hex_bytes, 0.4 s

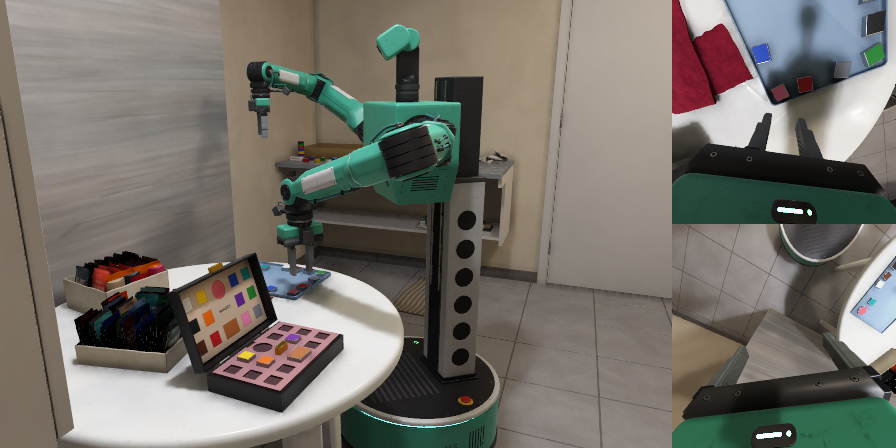R -264 151 1893, 0 100 0, 24 0 -97, 110. L -97 455 1290, 0 100 -1, 85 1 53, 36. Base. Camera 1258, 0 25 97, 100 1 0

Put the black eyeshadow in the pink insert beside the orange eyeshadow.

8007FB801800800800000BDCAD589F7F87F946EABD800800800
